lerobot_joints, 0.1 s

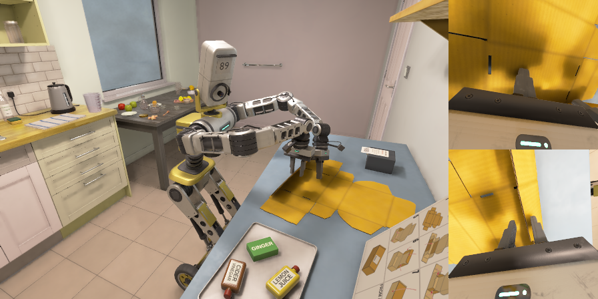R joints 105 20 -97 85 -76 89 -13, 470 -55 919, 1 0 -100, -97 23 -1, 31. L joints 107 19 -119 73 125 -54 26, 557 41 866, 13 -36 -92, -29 -90 32, 0. Torso joints 299. Base. Camera 584 -982 1434, -40 82 -42, 90 43 -2
{"right_j1.pos": 105.2, "right_j2.pos": 20.1, "right_j3.pos": -97.5, "right_j4.pos": 85.0, "right_j5.pos": -75.9, "right_j6.pos": 89.0, "right_j7.pos": -12.7, "right_grip.pos": 28, "left_j1.pos": 107.5, "left_j2.pos": 19.3, "left_j3.pos": -119.1, "left_j4.pos": 73.0, "left_j5.pos": 125.0, "left_j6.pos": -53.8, "left_j7.pos": 25.5, "left_grip.pos": 0, "t1.pos": 299.1, "forward.pos": 0.0, "left.pos": 0.0, "turn_left.pos": 0.0}

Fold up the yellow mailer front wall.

{"right_j1.pos": 105.0, "right_j2.pos": 20.9, "right_j3.pos": -97.2, "right_j4.pos": 89.3, "right_j5.pos": -75.8, "right_j6.pos": 88.2, "right_j7.pos": -9.3, "right_grip.pos": 28, "left_j1.pos": 105.5, "left_j2.pos": 18.3, "left_j3.pos": -120.0, "left_j4.pos": 72.0, "left_j5.pos": 124.3, "left_j6.pos": -52.8, "left_j7.pos": 25.1, "left_grip.pos": 0, "t1.pos": 298.0, "forward.pos": -0.2, "left.pos": 0.0, "turn_left.pos": 0.0}
